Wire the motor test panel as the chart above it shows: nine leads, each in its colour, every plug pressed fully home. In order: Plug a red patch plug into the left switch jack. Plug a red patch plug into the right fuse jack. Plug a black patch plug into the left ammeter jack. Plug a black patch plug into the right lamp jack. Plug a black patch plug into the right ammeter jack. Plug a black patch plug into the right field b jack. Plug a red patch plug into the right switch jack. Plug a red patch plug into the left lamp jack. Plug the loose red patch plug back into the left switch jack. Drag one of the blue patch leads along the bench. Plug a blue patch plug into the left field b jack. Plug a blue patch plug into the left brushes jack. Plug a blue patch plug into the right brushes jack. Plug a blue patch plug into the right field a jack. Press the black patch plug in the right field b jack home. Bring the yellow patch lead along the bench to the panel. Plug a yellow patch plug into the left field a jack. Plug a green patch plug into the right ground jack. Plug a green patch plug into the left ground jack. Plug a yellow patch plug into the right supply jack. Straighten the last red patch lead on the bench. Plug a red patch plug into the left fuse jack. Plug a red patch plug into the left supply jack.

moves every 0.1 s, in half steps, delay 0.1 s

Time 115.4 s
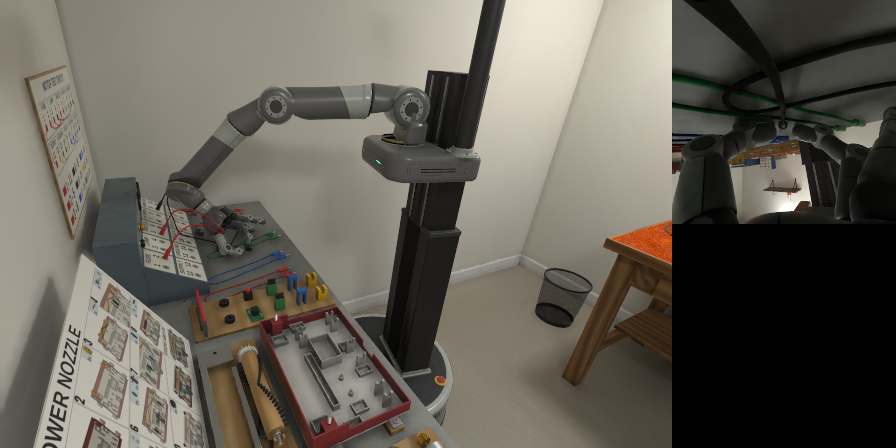C526 R434650510569572498519485597019t500479656i530625657m500521660r470625657e459535521

Rm500495500
Rt500503501m500495500
Rt500502501m500495500
Rt500502501m500495500
Rt500503501m500495500
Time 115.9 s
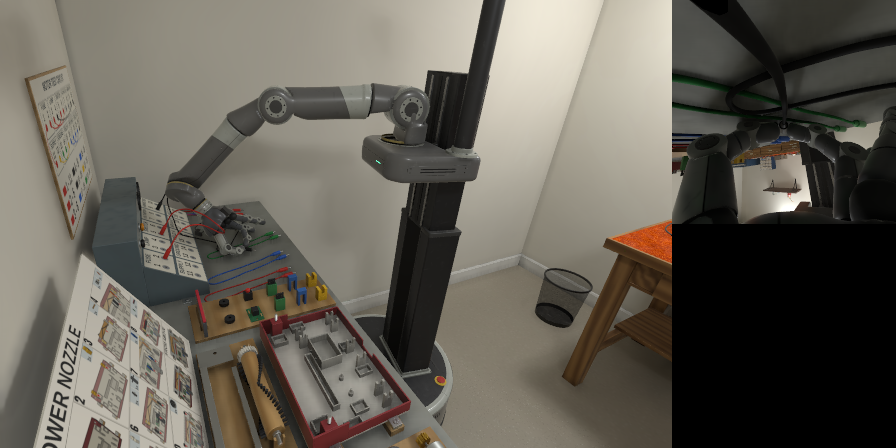C526 R433651510569573497519485597007t500483657i530625657m500513660r470625657e459535521

Rt500503501m500499500
Rt500499500i500499501m500497498r500499501
Rt500501499i500493506m500495496r500496504
R503506505r500493506
R502498504t500502500i500493506m500494497r500492507
